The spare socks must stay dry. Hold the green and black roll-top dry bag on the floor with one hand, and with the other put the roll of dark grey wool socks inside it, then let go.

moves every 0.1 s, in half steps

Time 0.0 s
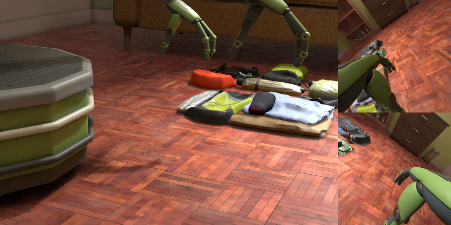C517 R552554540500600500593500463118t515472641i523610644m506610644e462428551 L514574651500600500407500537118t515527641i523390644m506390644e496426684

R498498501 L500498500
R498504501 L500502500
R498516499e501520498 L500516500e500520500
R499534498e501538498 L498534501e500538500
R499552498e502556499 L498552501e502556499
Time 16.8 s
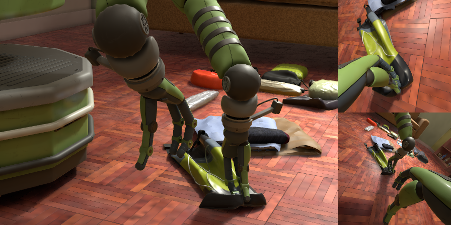C517 R499586478500600500567500575077t515496644i523588644m506588644e470475530 L546630534517587453528450418000t515466647i523454644m505455644e499515603

L532500512497492490500
L544502517498488486500
L554504524499484482500
L560504529499482480500
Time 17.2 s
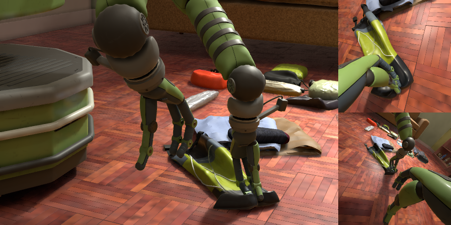C517 R498586478500600500567500575077t515496644i523588644m506588644e470475530 L555630537527584454529447421000t515466647i523454644m504455644e499516604

L559506533499482482500
L553508533500484484500
L539506527501488487500
L524504520500492492500
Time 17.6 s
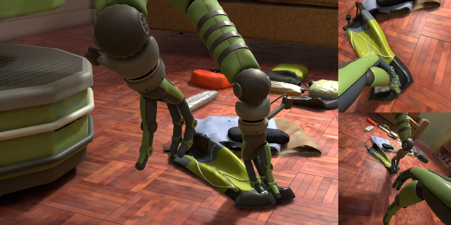C517 R498586478500600500567500575077t515496644i523588644m506588644e470475530 L564631542539581456531444424000t515466647i523454644m504455644e499517604

L513500511
hold
hold
L500498500
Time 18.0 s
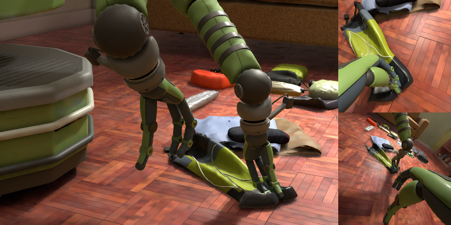C517 R499586478500600500567500575077t515496644i523588644m506588644e470475530 L565632543540581456532443424000t515466647i523454644m504455644e499518604

hold
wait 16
Lt503468495i496518490m501507495
Lt501499503i501492499m502484501
Lt499534501i501464501m501463501
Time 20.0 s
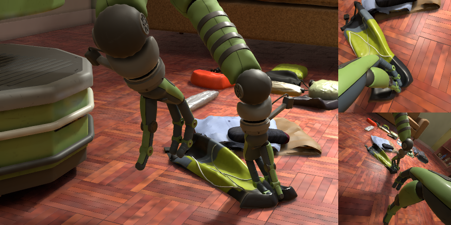C517 R499586478500600500567500575077t515496644i523588644m506588644e470475530 L565632543540580456532443424000t515464649i526450644m506448643e499518604

Lt500546498i497452500m500460500
Li498462499m500461501
Lt500523495i497472498m500467500
L491518505500500500500t499513497i498475498m500468499
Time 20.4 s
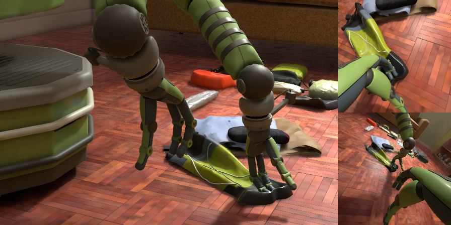C517 R498586478500600500567500575077t515496644i523588644m506588644e470475530 L566629542540581457531444424079t515512646i523416643m506420641e499516604

L491522505i498475498m500465498
Li499476498m500466499
Lt500501500i499477499m500468500
Li500478499m500469501
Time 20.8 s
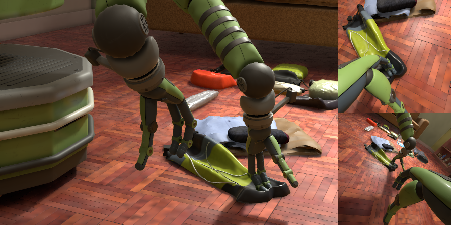C517 R498586478500600500567500575077t515496644i523588644m506588644e470475530 L566628542540582458532445423094t515517645i522407642m506408639e499516603

Lm499470501
Lt500499500i500480498m499471501
Li501480498m499471501
Lm499471501
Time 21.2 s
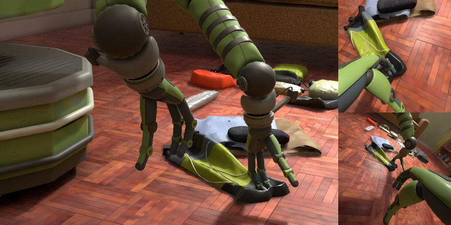C517 R498586478500600500567500575077t515496644i523588644m506588644e470476530 L566627542540582459532446422097t515516645i522404643m506405641e499516602

L490534507t500498500m499472501
L490532507i501482498m499473501
L490530507
L490526507m499474501
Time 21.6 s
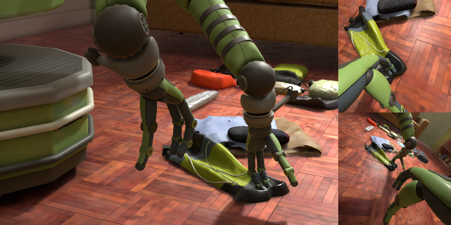C517 R498586478500600500567500575077t515496644i523588644m506588644e470476530 L566627542540582459532446422097t515514645i523402644m506404642e499515603

L491522505i500484498
L491520505i500486498
L491516505m499477500
L491514507i500490498m499478500
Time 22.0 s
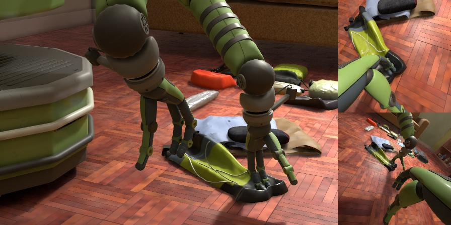C517 R499586478500600500567500575077t515496644i523588644m506588644e470475530 L566626543540582459532445423101t515514645i524396643m506401644e500514604

L493512506i499493499m499479500
L493504506i499496500m499480500
L491494507i499499500m499481500
L487476512i500502500m499483500
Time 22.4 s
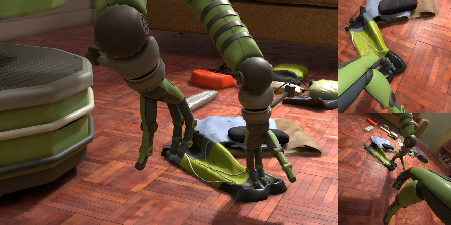C517 R499586478500600500567500575077t515496644i523588644m506588644e470475530 L565625543540581458532445423105t515514645i523393643m506397645e502512606

L482454517i500507500m499487499
L478436527499500498500i500509501m499495499
L477422536503500497500i500508501m500509500
L474426549513498494500m501517500
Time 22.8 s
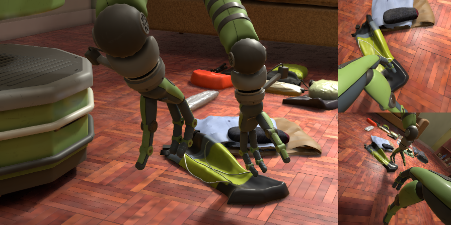C517 R499586478500600500567500575077t515496644i523588644m506588644e470475530 L562614548541581458531444423103t515514645i523403644m505391644e508501616

L475436559523498492500m501516500
L475450567532498489500
L475460573537496485500
L476468577541496484500
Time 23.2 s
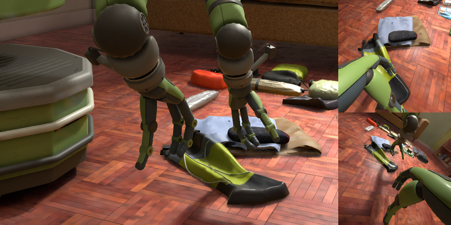C517 R498586478500600500567500575077t515496644i523588644m506588644e470475530 L558606559547584472529455415096t515515645i523404644m506403644e511489619

L474472580543496484500
L477474581545496483500e498484478
L476474579545496483500
L477476581545496483500
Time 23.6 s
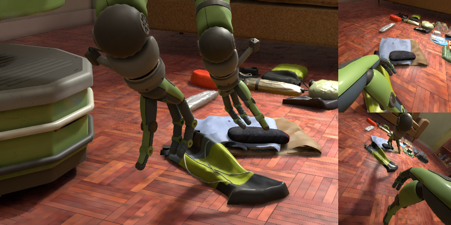C517 R499586478500600500567500575077t515496644i523588644m506588644e470475530 L554601577557582498527478406096t515514645i523404644m506403644e511485616

L475478582543496484500
L473486589540496481500
L470496593533496478500
L468512602528496474500
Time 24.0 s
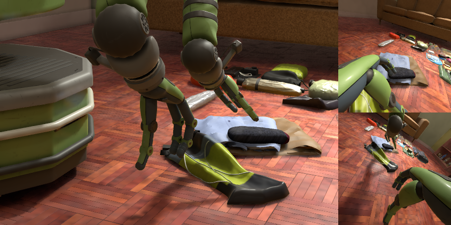C517 R499586478500600500567500575077t515496644i523588644m506588644e470475530 L551598591565574515527495404096t515514645i523404644m506403644e510484613

L467526613521496471500
L467534613515498471500e501542525
L470534608511500472500e500544531
L475528588508500475500
